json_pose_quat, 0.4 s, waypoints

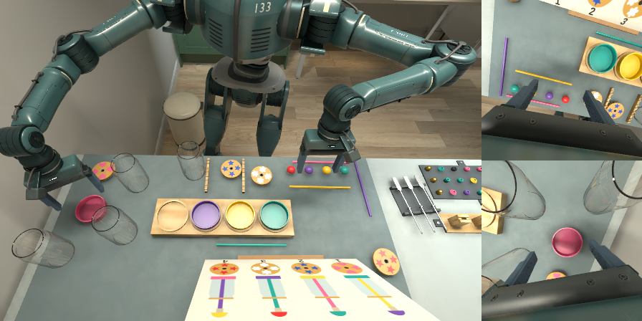R 612 -320 114, 13 13 -98, 68 -74 -1, 100. L 393 292 164, 17 5 -98, 26 -97 0, 88. Base. Camera 770 156 726, -52 -11 -84, -24 97 2
{"right": {"position": [0.612, -0.320, 0.114], "rotation": [0.036, -0.928, -0.361, -0.084], "gripper": 0.100}, "left": {"position": [0.393, 0.292, 0.164], "rotation": [0.012, -0.988, -0.130, -0.088], "gripper": 0.088}, "base": [0.000, 0.000, 0.000]}

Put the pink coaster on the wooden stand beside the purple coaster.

{"right": {"position": [0.615, -0.331, 0.059], "rotation": [0.034, -0.926, -0.368, -0.081]}, "left": {"position": [0.392, 0.292, 0.164]}}
